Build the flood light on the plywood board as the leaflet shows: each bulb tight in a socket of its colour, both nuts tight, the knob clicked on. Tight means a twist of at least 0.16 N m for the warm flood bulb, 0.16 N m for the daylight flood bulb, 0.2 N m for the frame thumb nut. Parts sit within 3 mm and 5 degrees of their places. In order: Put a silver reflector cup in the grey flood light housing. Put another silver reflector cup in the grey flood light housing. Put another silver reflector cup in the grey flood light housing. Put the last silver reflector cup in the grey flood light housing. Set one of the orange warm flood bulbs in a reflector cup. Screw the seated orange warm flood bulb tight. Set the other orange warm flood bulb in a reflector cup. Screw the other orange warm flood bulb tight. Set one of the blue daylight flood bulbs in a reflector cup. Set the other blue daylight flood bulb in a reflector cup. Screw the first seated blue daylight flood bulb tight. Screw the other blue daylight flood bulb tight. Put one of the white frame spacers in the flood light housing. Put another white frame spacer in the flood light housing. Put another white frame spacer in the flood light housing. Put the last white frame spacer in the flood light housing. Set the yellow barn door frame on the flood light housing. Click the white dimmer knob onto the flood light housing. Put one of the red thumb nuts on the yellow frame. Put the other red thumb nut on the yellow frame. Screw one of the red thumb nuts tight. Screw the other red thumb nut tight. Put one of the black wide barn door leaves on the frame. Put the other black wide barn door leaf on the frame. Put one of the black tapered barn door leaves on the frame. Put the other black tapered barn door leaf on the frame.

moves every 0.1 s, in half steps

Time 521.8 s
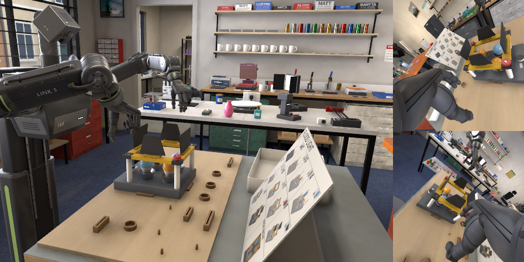C515 R452556445500600500549500587041t512503598i512576598m505536562r492534555l482533550e373532409 L484556555500600500447500585060t513497605i520424606m506424606r492466555l482468550e432514638

L499498501
L497498503500498500500
hold
hold
hold
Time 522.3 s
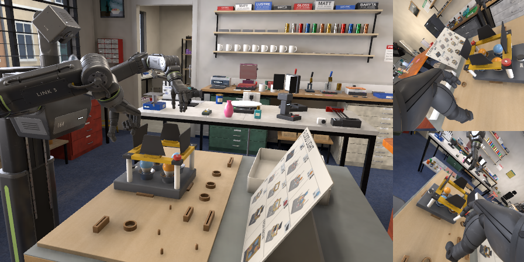C515 R452556445500600500549500587041t512503598i512576598m505536562r492534555l482533550e373532409 L484556555500600500446500584060t513497605i520424606m506424606r492466555l482468550e432514639

hold
hold
hold
hold
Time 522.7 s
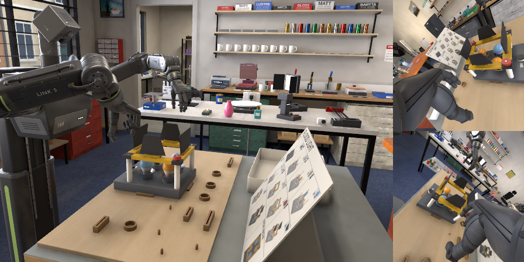C515 R452556445500600500549500587041t512503598i512576598m505536562r492534555l482533550e373532409 L484556555500600500446500584060t513497605i520424606m506424606r492466555l482468550e432514639

hold
hold
hold
hold
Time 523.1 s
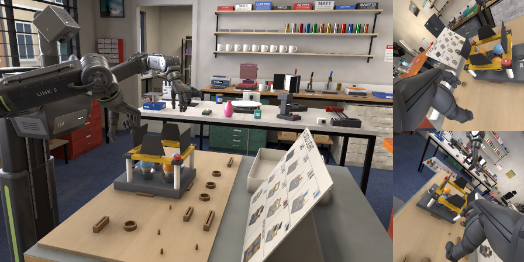C515 R452556445500600500549500587041t512503598i512576598m505536562r492534555l482533550e373532409 L484556555500600500446500584060t513497605i520424606m506424606r492466555l482468550e432514639

done
